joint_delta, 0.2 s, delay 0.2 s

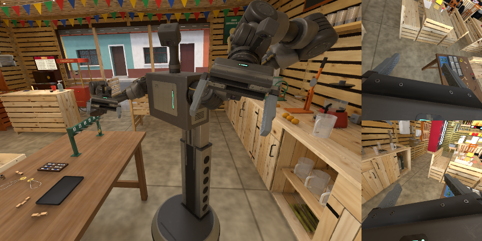R joints 62 33 -40 138 -56 -20 -97, 447 -6 1253, 33 92 -23, 91 -25 32, 110. L joints 33 128 -9 129 -55 -3 -17, 407 566 1370, 77 29 -57, 48 -86 20, 110. Torso joints 819. Base. Camera 638 705 1467, -61 -70 -36, -74 67 -3

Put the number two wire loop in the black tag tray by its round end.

R497525507497499519507500 L500501501501500500502500
